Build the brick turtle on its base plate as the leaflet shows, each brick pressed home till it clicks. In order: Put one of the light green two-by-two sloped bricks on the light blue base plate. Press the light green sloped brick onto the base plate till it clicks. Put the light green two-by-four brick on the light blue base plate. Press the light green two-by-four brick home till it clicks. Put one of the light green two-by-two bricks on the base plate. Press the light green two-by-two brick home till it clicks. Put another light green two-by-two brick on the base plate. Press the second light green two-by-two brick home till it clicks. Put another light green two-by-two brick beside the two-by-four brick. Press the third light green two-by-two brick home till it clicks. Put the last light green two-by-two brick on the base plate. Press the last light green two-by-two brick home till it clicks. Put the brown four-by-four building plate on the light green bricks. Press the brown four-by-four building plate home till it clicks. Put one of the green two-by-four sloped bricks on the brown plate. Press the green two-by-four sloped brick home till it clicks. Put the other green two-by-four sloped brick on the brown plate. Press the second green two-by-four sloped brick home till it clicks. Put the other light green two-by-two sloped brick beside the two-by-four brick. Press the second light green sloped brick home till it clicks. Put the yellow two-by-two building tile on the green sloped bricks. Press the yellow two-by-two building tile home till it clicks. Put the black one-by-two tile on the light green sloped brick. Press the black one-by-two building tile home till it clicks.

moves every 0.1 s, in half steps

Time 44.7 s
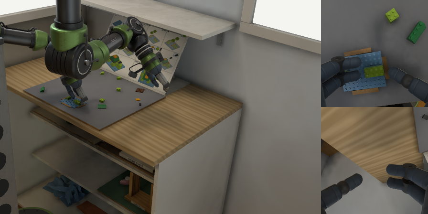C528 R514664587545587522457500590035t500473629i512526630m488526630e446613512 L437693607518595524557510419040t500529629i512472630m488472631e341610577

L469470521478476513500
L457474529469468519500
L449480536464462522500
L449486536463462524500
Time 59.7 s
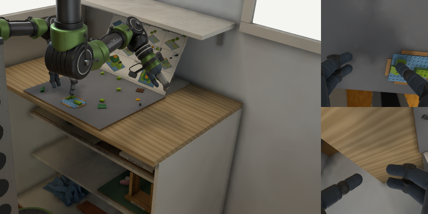C528 R514664587545587522457500590035t500473629i512526630m488526630e446613512 L419689624498600501577502437072t500545645i512455646m488455646e350611573

L497526499
L497532499
L497534499t500502501
hold
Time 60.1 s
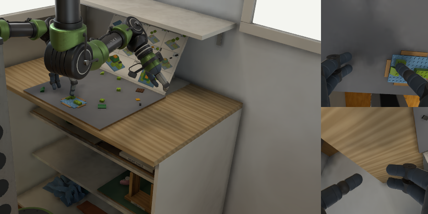C528 R514664586545587522457500590035t500473629i512526630m488526630e446613512 L419691624501600500577499436072t500544644i512455646m488455646e351611573

Lt500503502
hold
Lt500504502
L496520500
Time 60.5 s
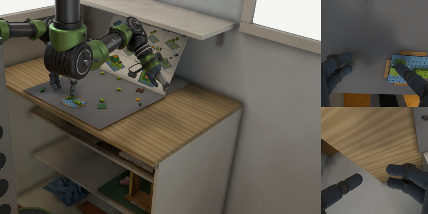C528 R514664586545587522457500590035t500473629i512526630m488526630e445613512 L419691624503600498577496436072t500544644i512455646m488455646e352611573

L497510499t500505503
L497498499t500505503
L499490498
L500482496t500505501
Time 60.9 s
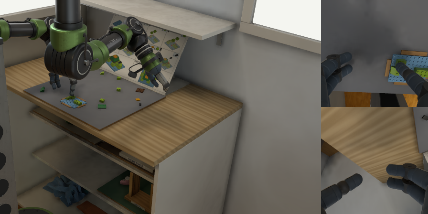C528 R514664587545587522457500590035t500473629i512526630m488526630e446613512 L419690625501600499577499436074t500546647i512455646m488455646e351612573

L503474493
L509468488
L514466485t500500499
L513476487t500497499
